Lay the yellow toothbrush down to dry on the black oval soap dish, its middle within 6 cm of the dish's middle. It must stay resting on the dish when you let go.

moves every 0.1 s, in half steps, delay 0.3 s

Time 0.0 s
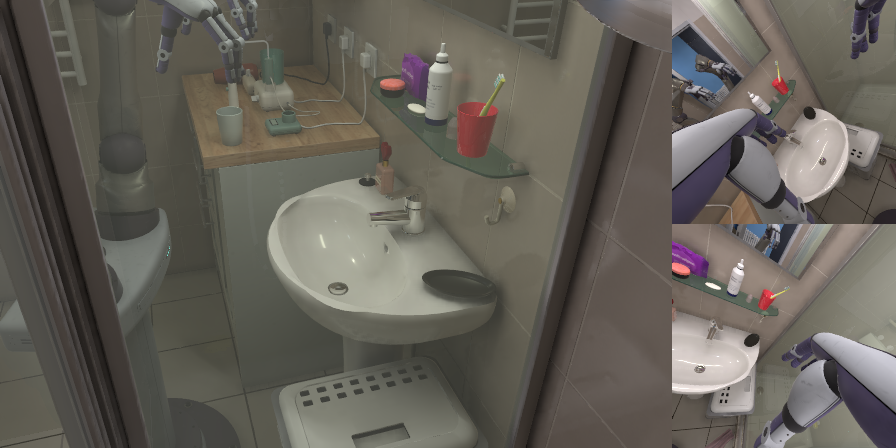C531 R444569481501600501598499481105t516488636i528615637m506616638r482616634 L441570544500600501402500518106t517512636i528385637m505384638r482384634

hold
R508502502498498498500t500506501i499494501m500494500r501494500
R524502505494496496500t500511501i499489501m500488500r501488500
R544506507490492494500t500511501i499487500m500488500r501488500
R562508509484490490500t500512500i499489500m500488500r501489500
R576510512480486488500t500511500i499490500m500488500r501489500
R588512516478484486500t500511500i499489500m500488500r501488500
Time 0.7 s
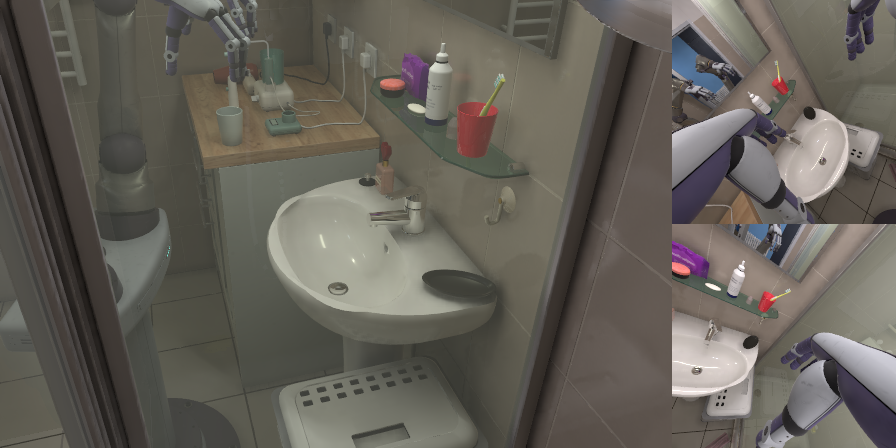C531 R451569482505600495599495485088t517499637i527603638m506604638r483604634 L441570544500600501402500518106t517512636i528385637m505384638r482384634

R594514516476484483500t500512500i499490500m500488500r501489500
R594514516476482483500t500511500i499490500m500490500r501490500
R594514516476482483500i500496500m500495500r500495500
R594514516476482483500t500502500i500496500m500497500r500496500
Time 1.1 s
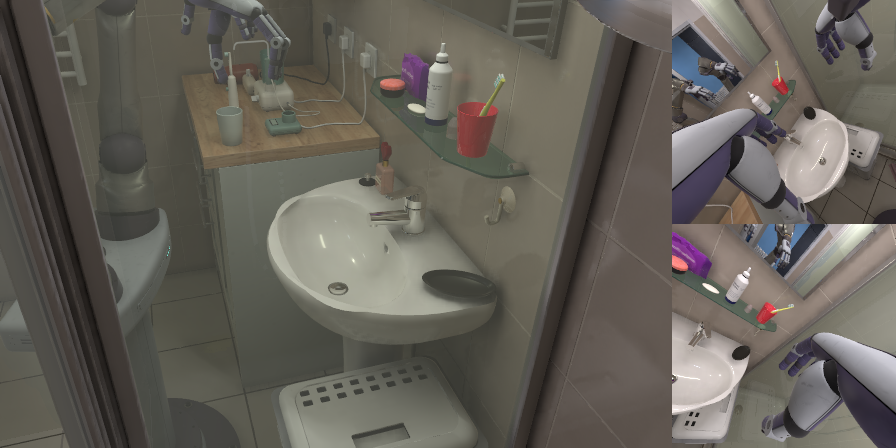C531 R469571484515597481599484497064t517511637i526591638m505591638r485592634 L441570544500600501402500518106t517512636i528385637m506384638r482384634

R594514518474482483500t500498500
R594516518474482483500t500504499i500495499m500497499
R594516522474484483500t500501500i500499500m500499500
R592516522474484483500t500505500i500497500m500498500
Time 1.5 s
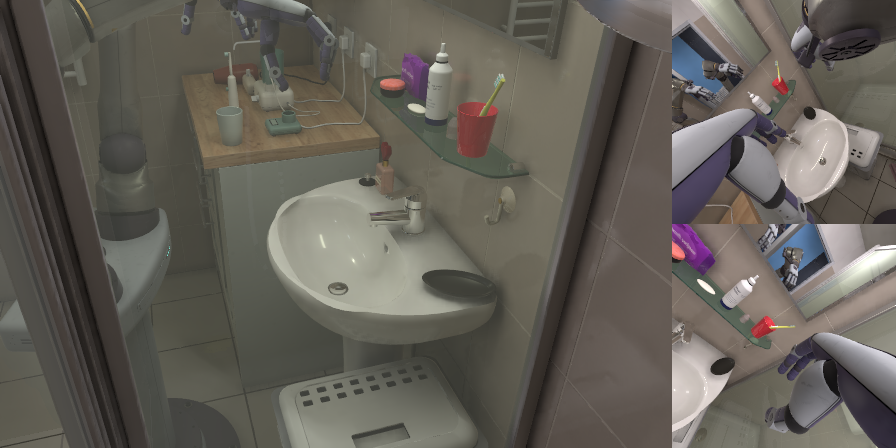C531 R490574487529590466596475514052t517517637i526586638m505586638r485586634 L441570544500600501402500518106t517512636i528385637m505384638r482384634

R589516526472484483500t500499500i500501500m500501500
R587516526472484485500
R585516532472486485500m500501500
R581516532472488483500
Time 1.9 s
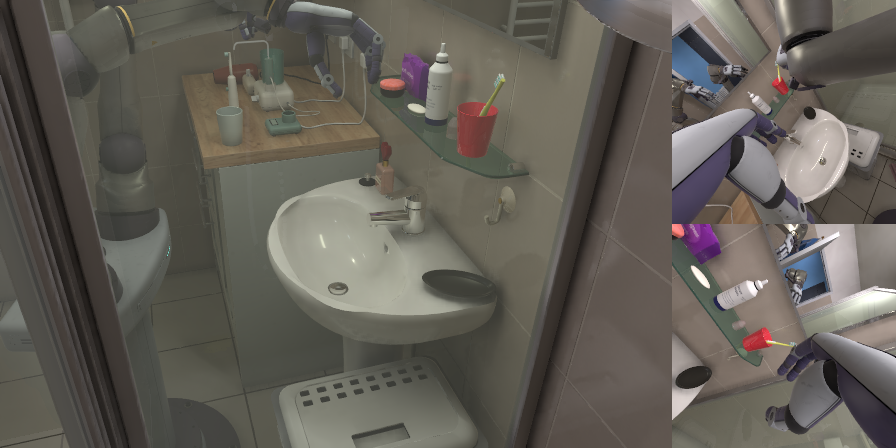C531 R511577491543577453590469531047t517520637i525583638m505584638r485585634 L441570544500600501402500518106t517512636i528385637m506384638r482384634

R579518534470488485500
R577518534470488485500
R577518536470490483500
R575518534470490483500
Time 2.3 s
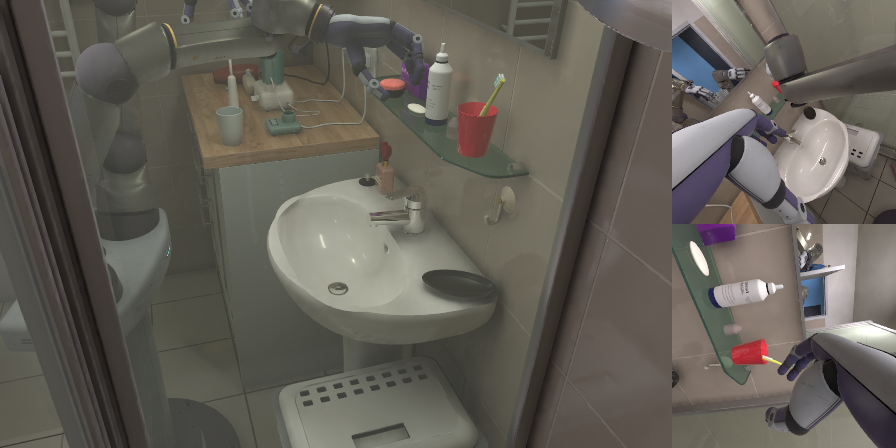C531 R530580498555561443583469546050t517518637i525584638m505585638r485585634 L441570544500600501402500518106t517512636i528385637m506384638r482384634

R567516534472490485500
R557514527476492487500
R544510521482492490500
R530508515486494492500
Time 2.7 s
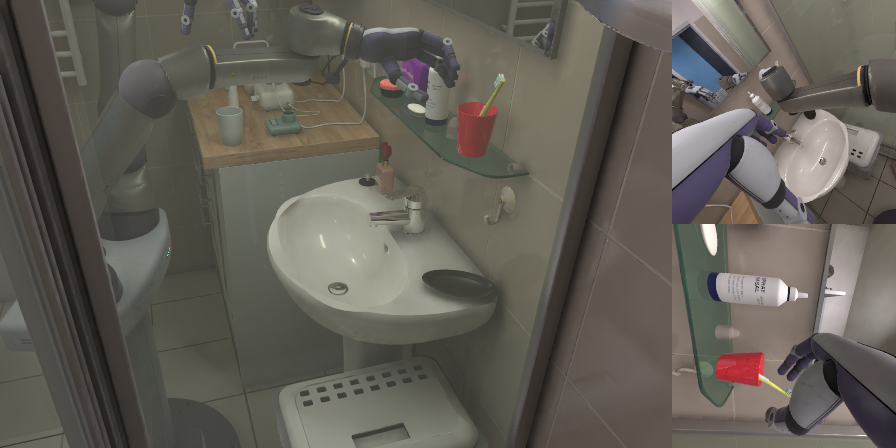C531 R546583505564541435576472558050t517518637i525584638m506585638r485585634 L441570544500600501402500518106t517512636i528385637m506384638r482384634

R516506508
R508502504498498498500
hold
R500500500
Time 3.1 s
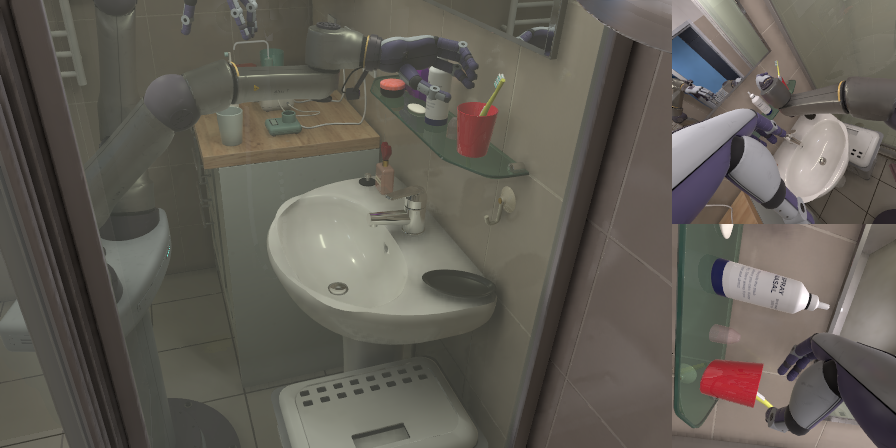C531 R553584509569530434573474564050t517518637i525584638m506585638r485585634 L441570544500600501402500518106t517512636i528385637m505384638r482384634

Rt500501500r500499500
R502502496r500496500
R508502488t500505500i500498500m500499500r501494500
R514506480t500502500m500497500r500497500
R521508472t500505500i500495500m500492500r501494500
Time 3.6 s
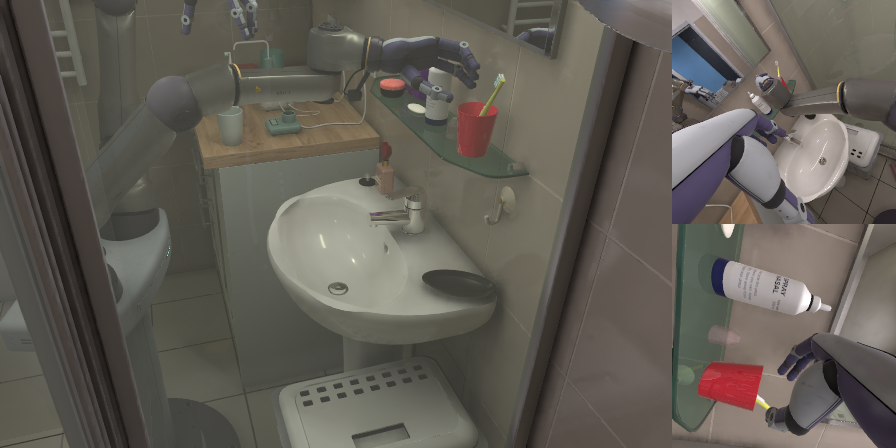C531 R554584509569530434572474564049t517518637i525584638m506585638r485584634 L441570544500600501402500518106t517512636i528385637m505384638r482384634

R527510469498500500500t500504500m500495500r500495500
R529512467i500496500m500495500
R527512469t500504500i500496500m500496500
R523508476t500504500i500496500
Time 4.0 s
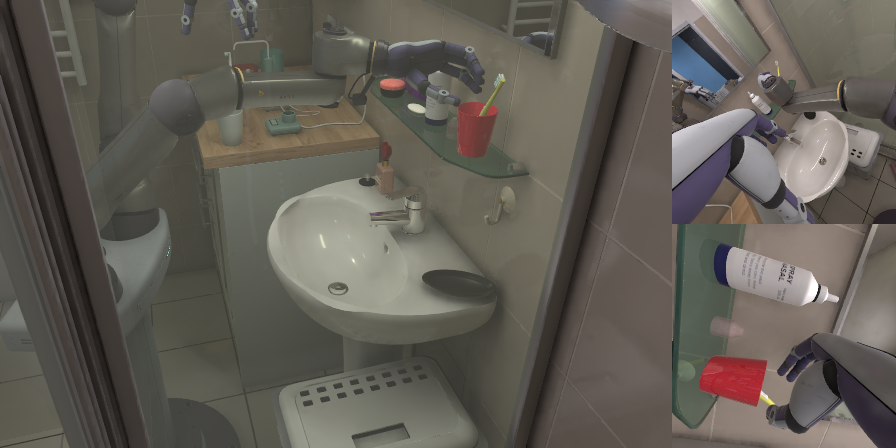C531 R557586504569530434572474564042t517522637i525581638m505580638r486579634 L441570544500600501402500518106t517512636i528385637m505384638r482384634

R518508484t500501500i500499500m500499500
R514504486t500506499i500497500m500498500
R508502492t500501500i500499500m500499500
R504502498t500506499i500497499m500498499
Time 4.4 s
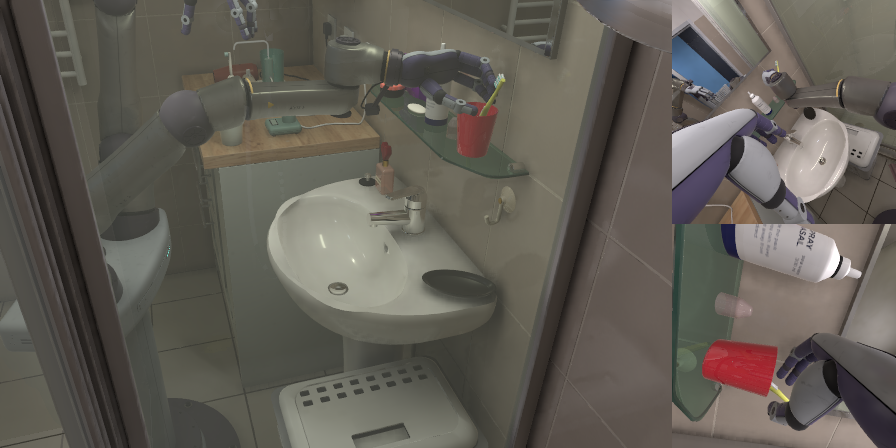C531 R563588498569530434572475564032t517527637i525576638m506575638r486576634 L441570544500600501402500518106t517512636i528385637m506384638r482384634

Rt500499500i500500501m500501500
Ri500501500m500500501r500499500
Rt500502501i500497501m500496501r501494500
Rt500503501i499494500
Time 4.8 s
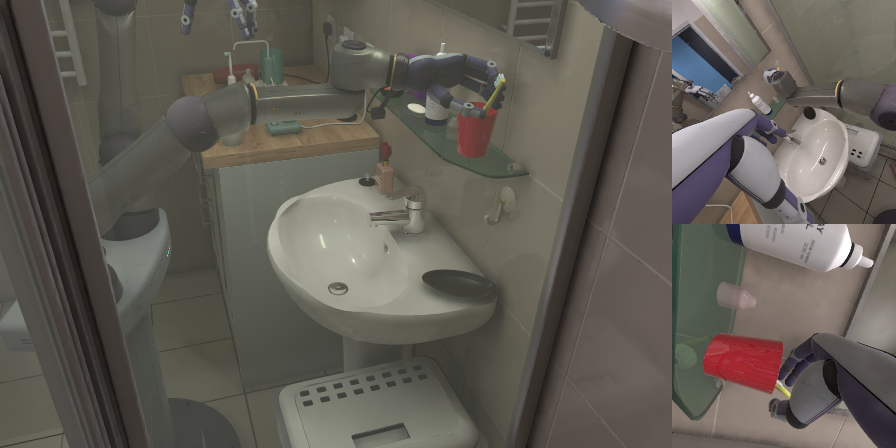C531 R564589497569530434572475564027t517530636i525574638m506574637r486576634 L441570544500600501402500518106t517512636i528385637m505384638r482384634

Rm500494500r501494500
Rt500505500i499494500m500494500r501494500
Rt500505500i499494500m500494500r501494500
Rt500505500i499494500m500494500r501494500
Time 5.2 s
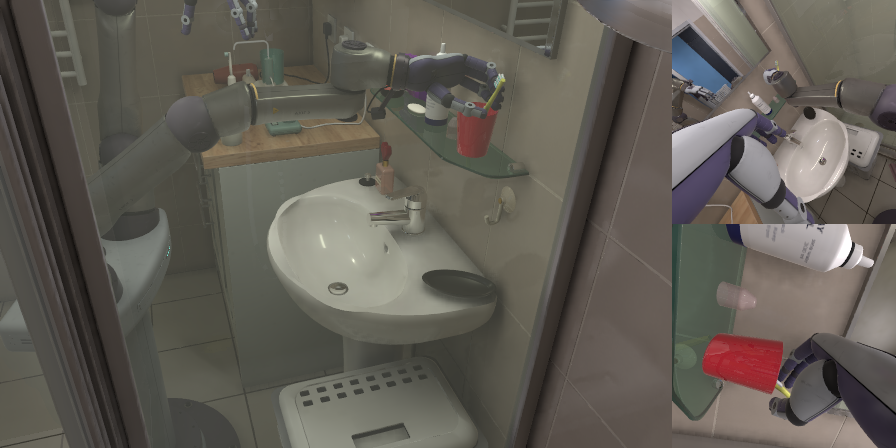C531 R564589497569529434572474564021t517532637i524569638m506570638r487570634 L441570544500600501402500518106t517512636i528385637m506384638r482384634

Rt499505500i499494500m500494500r501494500
Rt499503500i499494500m500494500r501494500
Rt500500499i499493499m500499499r500499499
Rt500506498i500497499m500498499r500498499
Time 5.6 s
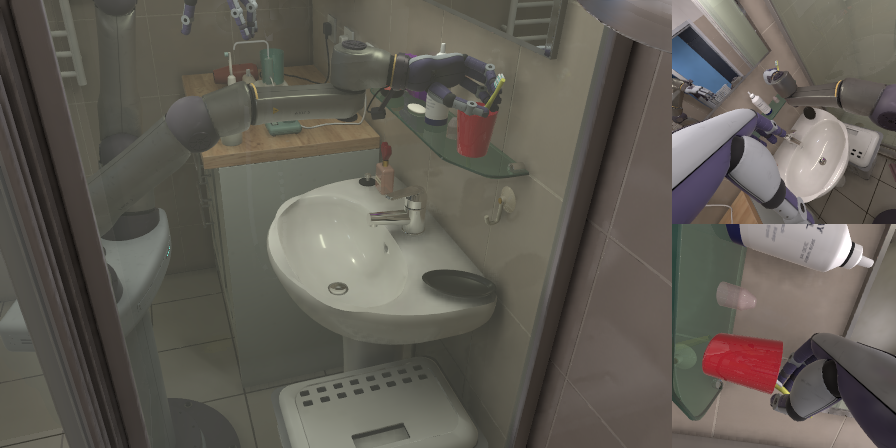C531 R564589497569529434572474564009t517536638i523562639m506562639r487562634 L441570544500600501402500518106t517512636i528385637m505384638r482384634

Rt501513496i500496498m500498498r500498499
Rt501518495i500495497m500496498r500499500
Rm500496498
Ri499493497m500495498r500498499
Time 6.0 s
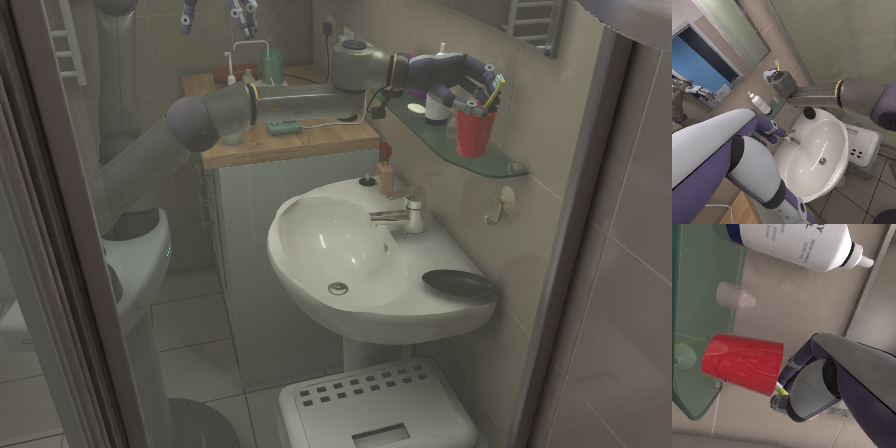C531 R564589497569529434572474564007t517537637i523560638m505561638r487560634 L441570544500600501402500518106t517512636i528385637m505384638r482384634

Rt501514496
hold
Rt500514496
hold
